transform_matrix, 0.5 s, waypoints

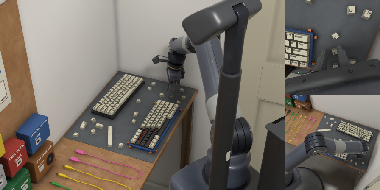R 604 -154 38, 6 13 -99, 87 -49 -1, 28. Base. Camera -745 835 1252, 68 -43 -59, -54 -84 -2
matrix: 0.491 0.869 0.063 0.604 0.859 -0.495 0.128 -0.154 0.143 -0.009 -0.990 0.038; gripper: 0.028
base: 0.000 0.000 0.000

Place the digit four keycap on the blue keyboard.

matrix: 0.503 0.861 0.072 0.607 0.853 -0.509 0.120 -0.157 0.140 0.001 -0.990 0.028
